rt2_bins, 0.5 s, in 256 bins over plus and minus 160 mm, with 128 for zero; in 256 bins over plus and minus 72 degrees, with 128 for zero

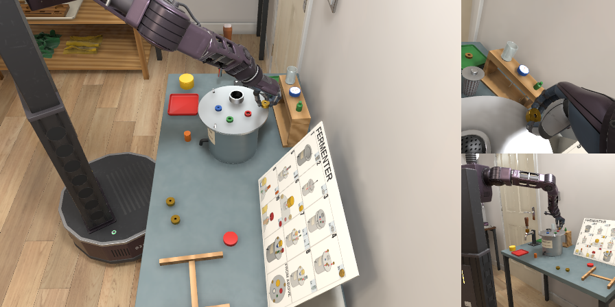R 475 -443 942, 0 0 -100, 93 -36 0, 20, tips 12 22 104, 20 54 105, 5 53 105, -8 35 48, -18 34 43. Base. Camera -65 -1129 1722, 34 55 -76, 86 -51 1

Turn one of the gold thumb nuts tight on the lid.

0 128 127 128 128 128 80 241 128 128 128 128 128 128 128 128 128 128 129 127 128 129 127 128 128 128
